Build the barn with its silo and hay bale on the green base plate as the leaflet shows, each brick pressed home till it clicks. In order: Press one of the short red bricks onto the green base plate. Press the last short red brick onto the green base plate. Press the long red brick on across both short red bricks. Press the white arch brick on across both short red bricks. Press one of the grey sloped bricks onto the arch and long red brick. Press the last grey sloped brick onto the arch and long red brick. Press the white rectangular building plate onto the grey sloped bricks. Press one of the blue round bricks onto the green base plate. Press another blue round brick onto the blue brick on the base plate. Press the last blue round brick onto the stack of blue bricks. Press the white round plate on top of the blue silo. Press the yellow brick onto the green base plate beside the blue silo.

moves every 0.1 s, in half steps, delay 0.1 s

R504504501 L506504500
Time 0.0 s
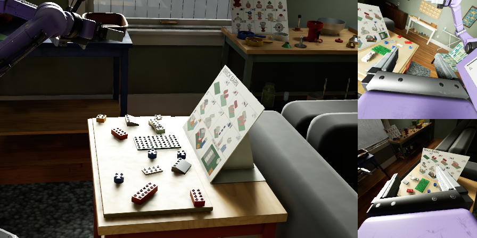C524 R451597607560531574578497438094e369620516 L404635701544512411413482454094e302613770

B504500497
B515500491
B530500482
B544499473
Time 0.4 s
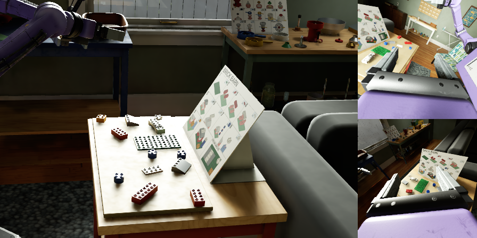C524 R455596605562531573577497436094e372620516 L409634700542512410412482456094e311613772

R517508502 B554498466
R511506499 B560498462
B562498463
B559498464
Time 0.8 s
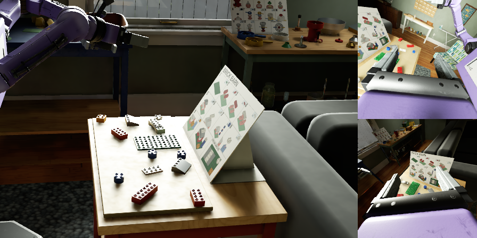C524 R476597596568531566570497429094e382621515 L441635695533512406408481466094e348613776

B554498467
B543499474
B529499483
R484496500 L486496498 B514500492
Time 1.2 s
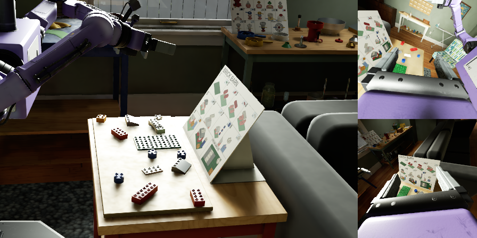C524 R491597587573531560564497423094e389622514 L464635688525512404405481473094e375615778

L494500500
R499502504
hold
hold
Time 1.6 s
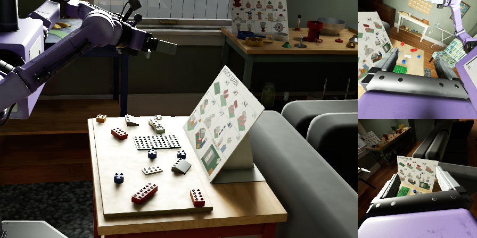C524 R491597587574531560564497423094e390622514 L464635688525512404405482473094e376615778

hold
hold
hold
hold
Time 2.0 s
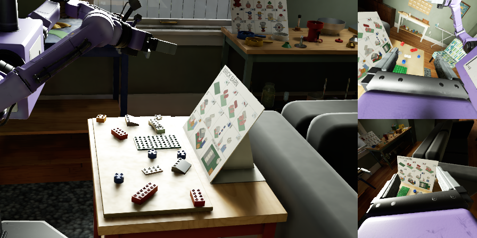C524 R491597587574531560564497423094e390622514 L464635688525512404405481473094e376615778

hold
L507498495498498499500
L518492489498492499500
L532486478497486497500e518476492
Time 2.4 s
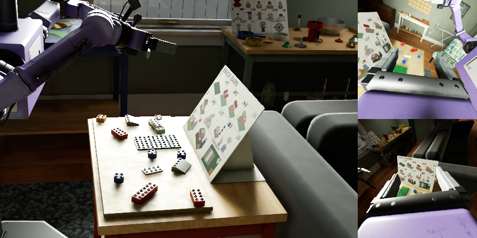C524 R491597587574531560564497423094e390622514 L465634688526512404406482472094e377615778

L546482468498478496500e526464485
L562486459500470494500e537452479
L573496449505462497500e545446473
L578516443514458502500e555440463
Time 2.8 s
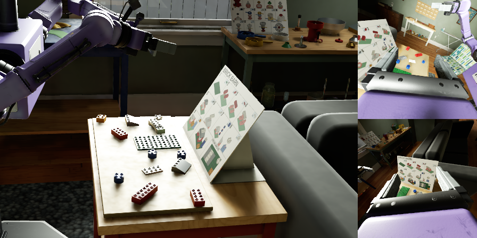C524 R491597587574531560564497423094e390622514 L473631682539511409410484460094e382608775

L575544441525456508500e562438456
L562576440537456516500e570440447
L540610442551460523500
L506640447565468532500e573442431
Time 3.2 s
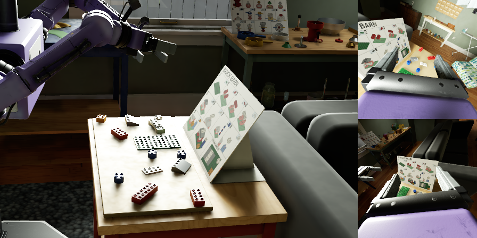C524 R491597587574531560564497423094e390622514 L484640673558528423423487438094e393599767

L470660453574480540500e572448425
L432670462579492547500e571454421
L400666472577502551500e565460421
L380650483573512553500e558468423
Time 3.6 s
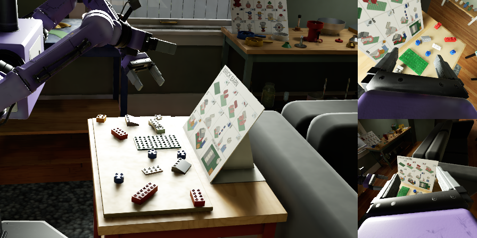C524 R491597587574531560564497423094e390622514 L478665666552567447430498428094e404592756

L372626492565516551500e549476431
L378598500555518547500e540484442
L397572503541516538500e531490455
L428546504529514528500e520494470
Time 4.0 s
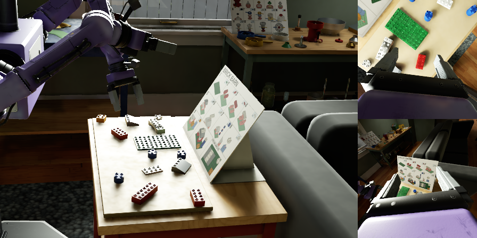C524 R491597587574531560564497423094e390622514 L459682665528591469424501434094e412589746

L458526503e510498485
hold
hold
hold
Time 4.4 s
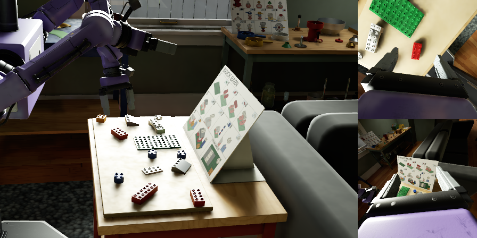C524 R491597587574531560564497423094e390622514 L454685665520595474422500438094e413589744

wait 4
L500504500
hold
hold
hold
L500514500500500500460
L500530500500500500460
L499554502500500500478
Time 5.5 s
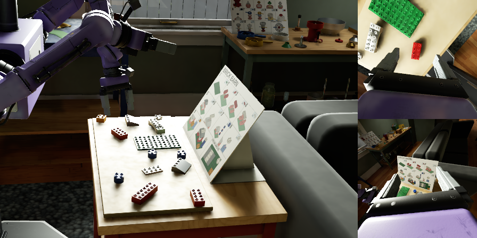C524 R491597587574531560564497423094e390622514 L454686665520595474422500437058e414590744

L499572502
L499572502
L499558502
L499536502
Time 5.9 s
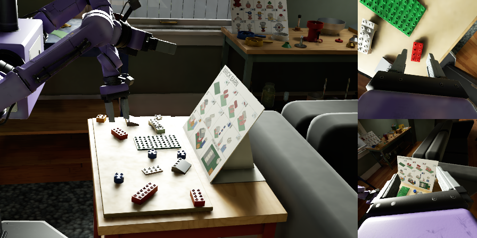C524 R491597587574531560564497423094e390622514 L454696665520595474422500438051e419593741

hold
hold
hold
hold
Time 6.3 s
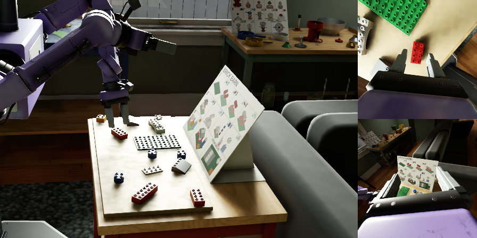C524 R491597587574531560564497423094e390622514 L454699666520594474422500437051e420594740

L501510498
L503518497
L504532495
L504540495
L504540495
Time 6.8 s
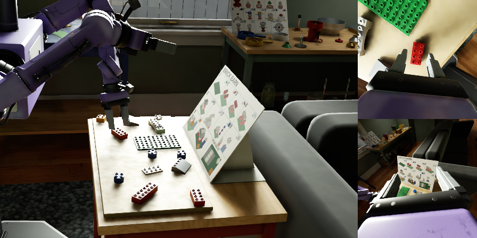C524 R491597587574531560564497423094e390622514 L454702665520595475422500438051e422596739

L503534497
hold
L500512500500498500466
hold
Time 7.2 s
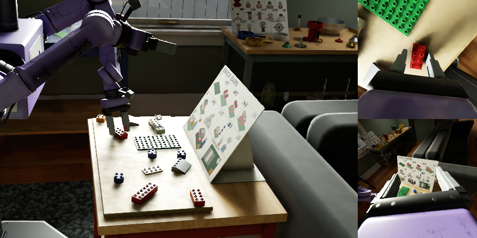C524 R491597587574531560564497423094e390622514 L454706665520595475422500437051e424599737

hold
hold
R500504500500500500490 L500500500
R505518497497502503500 L501490498500502500500
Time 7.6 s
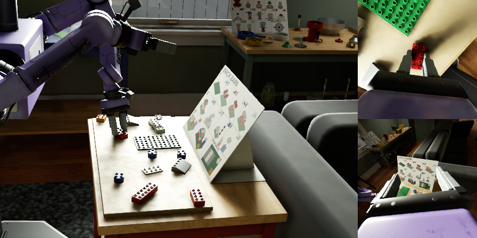C524 R491597587574531560564497423093e390622514 L454706665520595475422500437030e424599737

R512538492493506508500 L508478497500504500500
R522572484488510514500 L530462489500512500500
R532604478483516520500 L558454482500520500500
R540630472479520527500 L596458472500532500500
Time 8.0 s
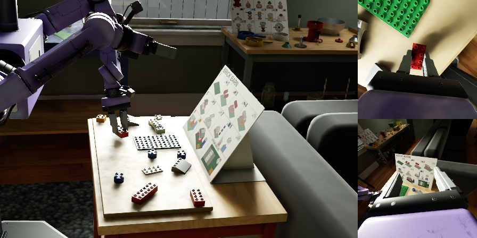C524 R493604585574537556561497421084e390623514 L457703664520595474420500440030e423597738

R547644467478522531500 L625468462500542500500
R550650467478522534500 L640484457500548500500
R550652467478522534500 L640498457498550499500
R547652467481524534500 L615516462498542499500
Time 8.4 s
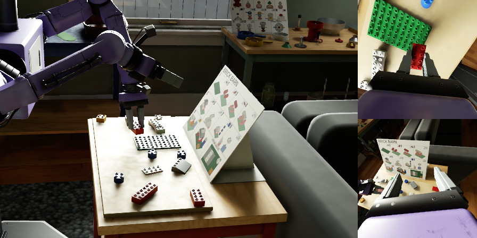C524 R501625581572554543553497415084e394620515 L476697659513595471409500458030e429606734

R546654465481524534500 L584528473498532499500
R546652465484524534500 L550532485
R544652467486522535500 L525528492
R543652468487522536500
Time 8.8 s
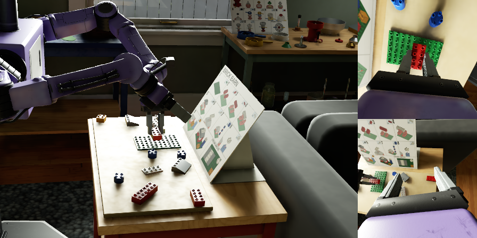C524 R508649575565571528542498409084e402615518 L489701654508595469403500474030e434615728

R543654468488522535500 L503510500
R543654468488522535500
R543652468491522535500 L499504502500502500500
R542648470493522533500
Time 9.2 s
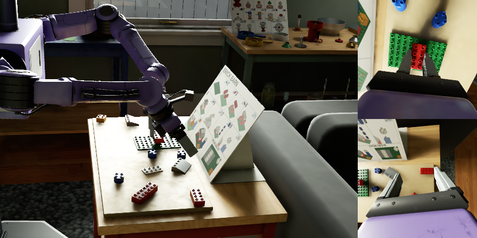C524 R515673570552584516531499405084e415612526 L490702654508595469403500474030e434616727

R540640472494522532500
R532616478496518526500
R524586484497512519500
R515550492498508511500
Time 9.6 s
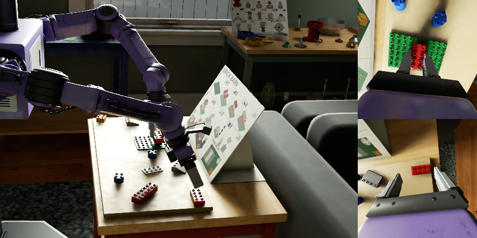C524 R522694566538592508521500402084e427616535 L490703654508595469403500475030e434616728

hold
hold
R500502500500500500500
R500502500
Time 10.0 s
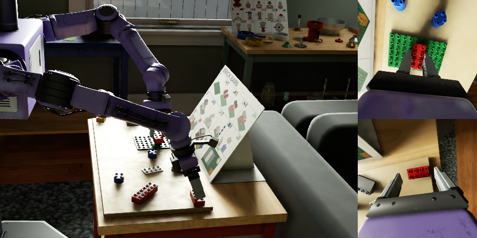C524 R523699565535593506518500402084e429618537 L490702654508595469403500475030e434616728

hold
hold
L500502500
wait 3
L497508500
L496514499
L500516500
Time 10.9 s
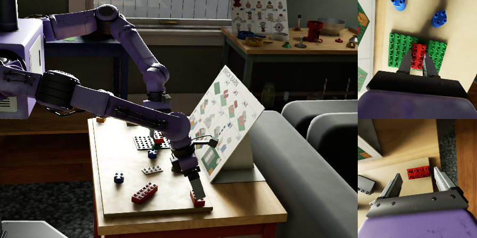C524 R523699565535593507519500402084e429618537 L489703654508595469403500475030e434616728

L504512501
L503506503
L499504504
L499506502
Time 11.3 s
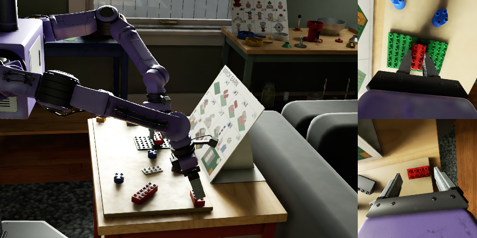C524 R523699565535593507519500402084e429618537 L490704655508595469403500475030e434617728

L500506497
L501506498
R500504500 L503506503
L502508504
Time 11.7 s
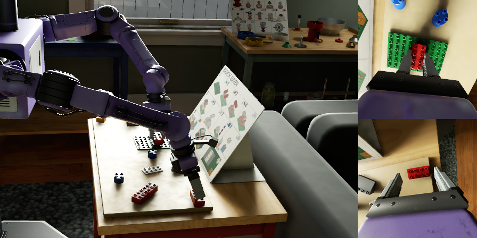C524 R523699565535593507519500402084e429618537 L490704654508595469403500475030e434617727

L502512501
L500522500502500501500
L500532500
L500538500503500503500
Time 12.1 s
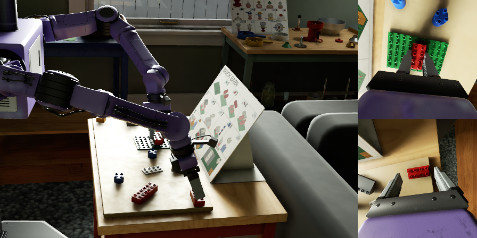C524 R522699565535593507519500402084e429618537 L490705655508595469403500475030e434617727

L500542500
hold
L500540500502500504500
hold
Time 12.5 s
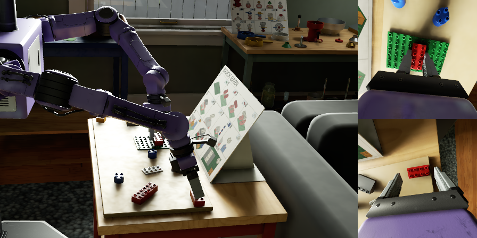C524 R522698565536593507519500402084e429618537 L490705655508595470403500475030e435618726

hold
L500538500
hold
L500536500
R507512501 L500522500499500502500
R508520499 L500508500500500500500
R510534501 L500504500
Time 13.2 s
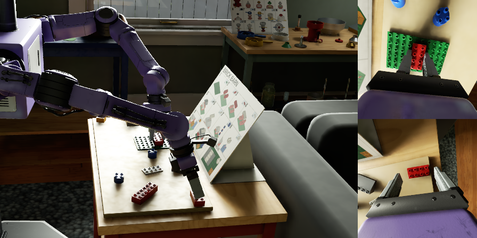C524 R522699565535593507519500402084e430618537 L490705655508595470403500475030e435618726

R510540501 L500504500500500500513
R508540499
R506532500
R503522500
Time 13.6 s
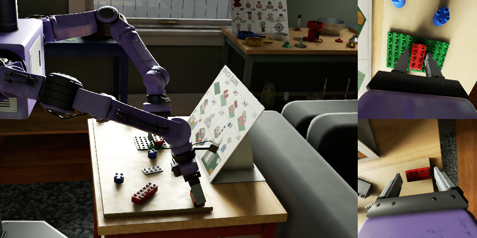C524 R524704565535593507519500402084e431621539 L490705654508595470403500475043e434617726

R502512501500500500466
hold
hold
hold
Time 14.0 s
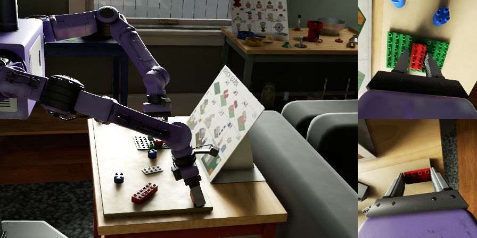C524 R524706565535593507519500402063e432621539 L490705654508595470403500475043e434617726

R500500500 L500500500
R500488503 L500488500
R498474511 L499470504500496500500e493468502
R492462540 L493450515503484500500e485448511
R484458576500498500500 L485436532507466501500
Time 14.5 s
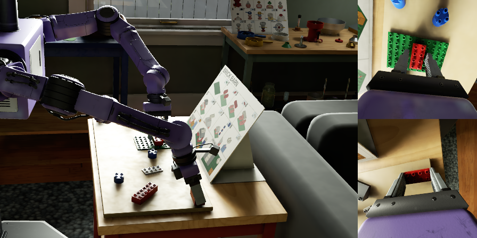C524 R524704566535593507519500402062e431619539 L490703655508595470403500474043e434614727

R477462615 L474436554510440504500
R472470642500496500500 L464442575513416509540
R469480658 L457452590514400512540
R468484665500496500500 L453456597515392513540
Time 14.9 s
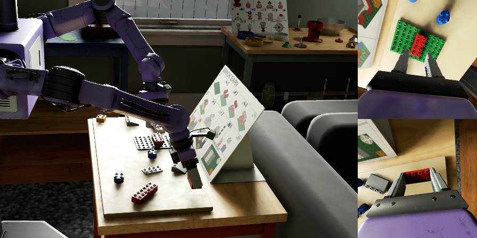C524 R521698583535593507520500402062e434614544 L486693663514597479417500445043e428601732

R468486668 L452462599514390515540e448422521
R468490668500496500500 L452468599511390518540e449434519
R467496667500496500500 L453474600507390519521e452446522
R467504667 L453480600506388521500e454458529
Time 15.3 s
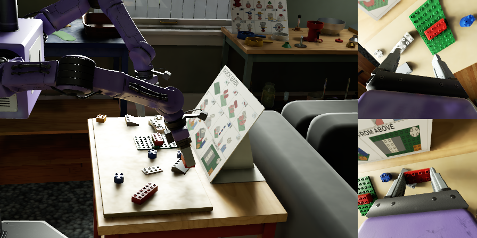C524 R516695610535593507521500402062e440610557 L478686678514599494462500408094e420590735

R468508668501496498500 L453482600503390521500e453468536
R468510668 L455484596501394520500
R467510667501496498500 L462488578498412517500
R466512661 L470492559500432513500
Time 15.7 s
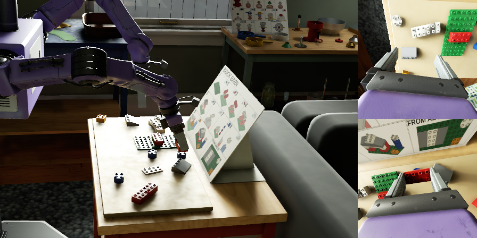C524 R511696636535593508523500403062e445611574 L471683694505600500520499402094e413586741

R472520637500496500500 L480496536498458509500
R479530604
R488532563
R494532532
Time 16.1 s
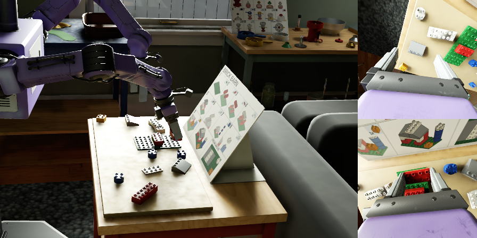C524 R506699657535594508525499403062e447615588 L468682699500600500542500409094e410586744

hold
hold
R500506500
hold
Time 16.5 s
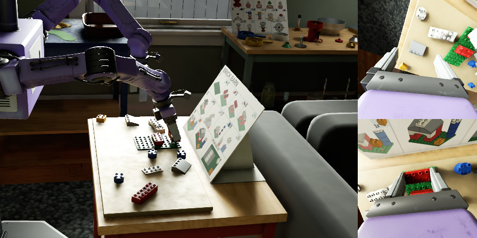C524 R506702659535593508525500403062e447616590 L468682699500600500543500410094e410586744

hold
hold
R497508497
R497512495
R500514494
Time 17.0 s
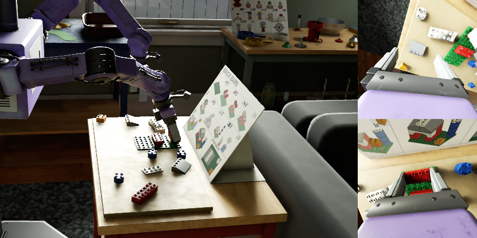C524 R505703659535593508525500403062e447617590 L468682699500600500543500410094e410586744

R505510497
R503506500
R500506503
R497506500
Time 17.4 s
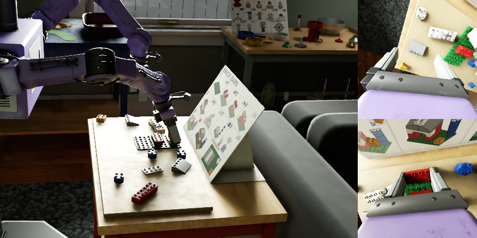C524 R506704659535593509525500403062e447617589 L468682699500600500543500410094e410586744

R500506497
R501506498502500501500
R503508503
R502510501
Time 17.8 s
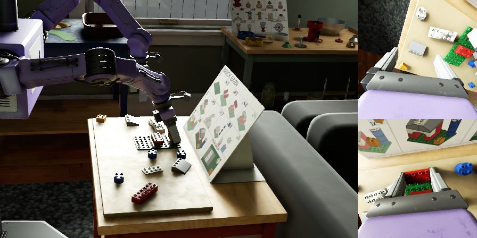C524 R506704659535593509525500403062e447617589 L467682699500600500543500410094e410586744

R500514500
R498524499499500502500
R498534499499500504500
R500540500 L503504500
